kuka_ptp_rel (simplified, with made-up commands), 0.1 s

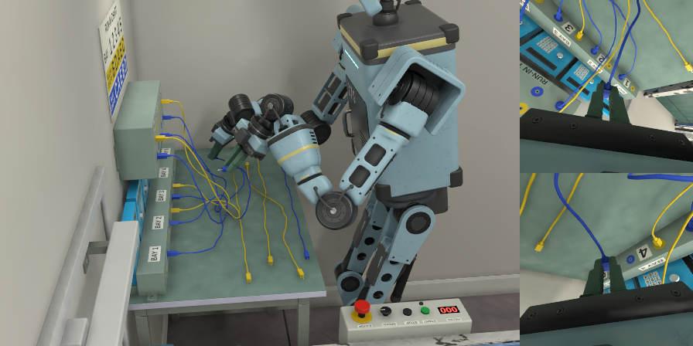R joints 32 7 -24 103 -10 -101 51, 506 -202 112, 46 -25 -85, 52 85 2, 11. L joints 41 16 -33 127 9 -112 69, 462 148 241, 63 1 -78, -40 86 -31, 11. Torso joints 511. Base. Camera 489 1644 982, -6 -89 -46, -100 8 -2

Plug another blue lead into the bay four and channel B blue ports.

R: PTP_REL {A1 1.31, A2 1.00, A3 -0.19, A4 -2.97, A5 3.02, A6 3.11, A7 -3.94}
R: GRIP(0.0)
L: PTP_REL {A1 3.51, A2 -2.74, A3 -1.21, A4 -4.20, A5 2.17, A6 0.01, A7 -2.13}
L: GRIP(0.0)
